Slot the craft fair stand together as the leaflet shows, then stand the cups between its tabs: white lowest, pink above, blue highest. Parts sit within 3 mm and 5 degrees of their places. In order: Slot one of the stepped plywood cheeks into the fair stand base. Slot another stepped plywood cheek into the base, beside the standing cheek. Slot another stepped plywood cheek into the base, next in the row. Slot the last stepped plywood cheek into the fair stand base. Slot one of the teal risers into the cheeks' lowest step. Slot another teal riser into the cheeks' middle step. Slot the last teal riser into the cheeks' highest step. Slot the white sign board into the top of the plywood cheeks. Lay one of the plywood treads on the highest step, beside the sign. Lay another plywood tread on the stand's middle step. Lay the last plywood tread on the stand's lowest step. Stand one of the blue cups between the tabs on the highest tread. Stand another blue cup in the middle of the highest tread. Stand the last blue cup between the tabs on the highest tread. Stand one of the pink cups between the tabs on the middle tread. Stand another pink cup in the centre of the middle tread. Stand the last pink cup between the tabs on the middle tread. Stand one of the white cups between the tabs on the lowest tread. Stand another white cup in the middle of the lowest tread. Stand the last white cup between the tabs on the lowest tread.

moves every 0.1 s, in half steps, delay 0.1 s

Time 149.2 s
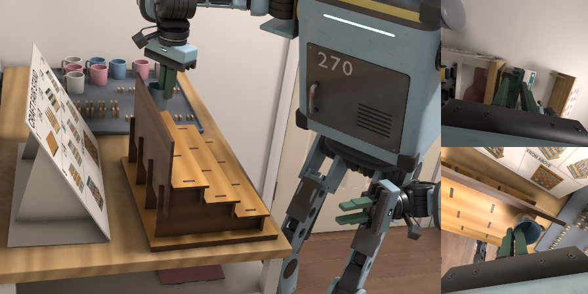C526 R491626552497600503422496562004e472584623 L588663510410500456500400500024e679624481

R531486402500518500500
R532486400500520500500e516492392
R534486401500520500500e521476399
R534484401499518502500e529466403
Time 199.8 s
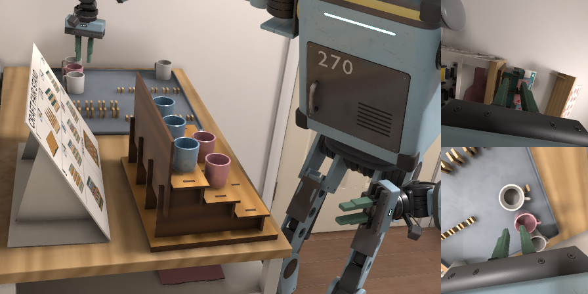C526 R417657678497600499400497499021e491578678 L588663510410500456499400500024e679624482

hold
hold
hold
R498518499500506500500
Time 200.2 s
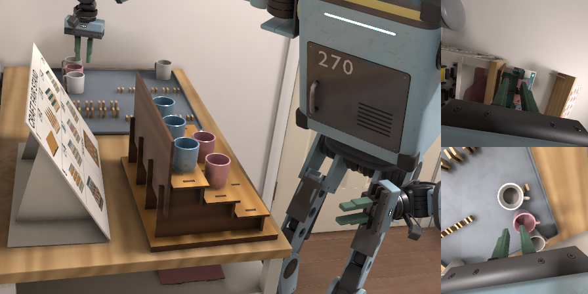C526 R417657678497600499400497499021e492578678 L588663510410500456500400500024e679624482

R496536498500512500500
R496546498
R496546498
R500528500
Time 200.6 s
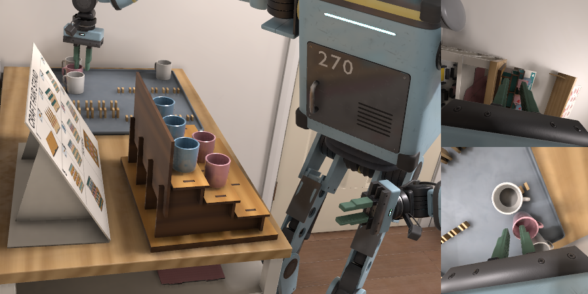C526 R416666677497600499400497505021e488580673 L588663510410500456500400500024e679624481

hold
R500500500
hold
hold
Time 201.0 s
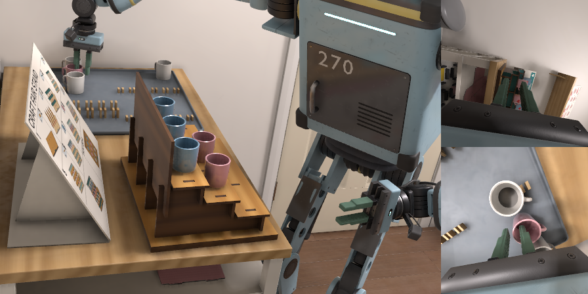C526 R416667677497600499400497505021e488580673 L588663510410500456500400500024e679624482

R500500500500500500478
hold
hold
hold
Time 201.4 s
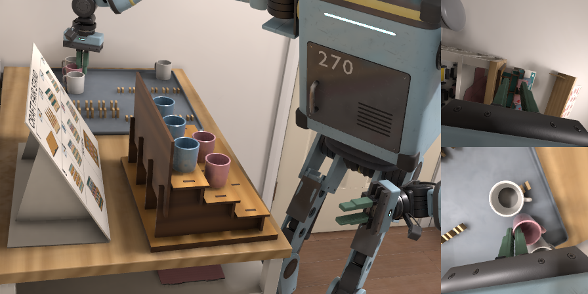C526 R416667677497600499400497505005e488580673 L588663510410500456500400500024e679624482

hold
hold
R501476498
R502450496
R507426495500502500500
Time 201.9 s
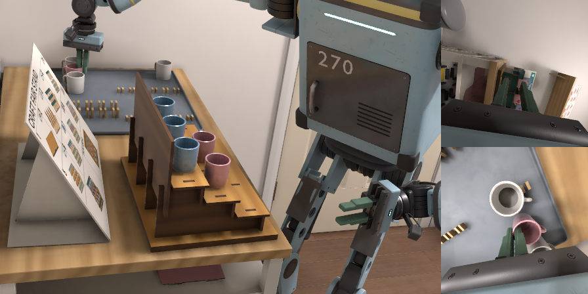C526 R416663677497600499400497504004e490579675 L588663510410500456500400500024e679624481

R518414487500506500500e539490547
R539428466500510500500e548488551
R561454445500514500500e549488549
R573472434500516500500e550482543
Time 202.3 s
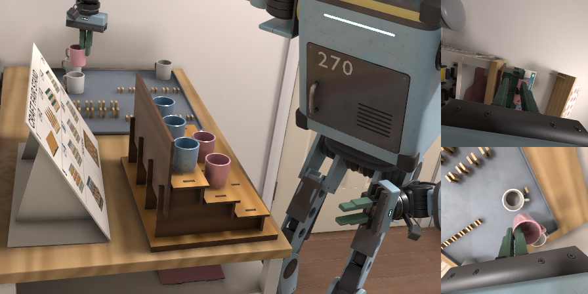C526 R422648672496600500401496510004e500576686 L588663510410500456500400500024e679624481

R576482428498516499500e543488535
R578486429498516499500
R576486428498518499500
R578490429499518497500
